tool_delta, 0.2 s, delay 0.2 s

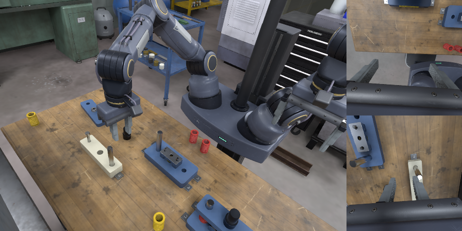R -112 474 462, 1 100 0, -71 0 -70, 36. L 346 345 380, 0 100 0, -70 0 71, 110. Base. Camera 636, 6 64 76, 100 -9 0

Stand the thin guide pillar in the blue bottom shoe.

R486540573499500500500 L500500500 B500500500
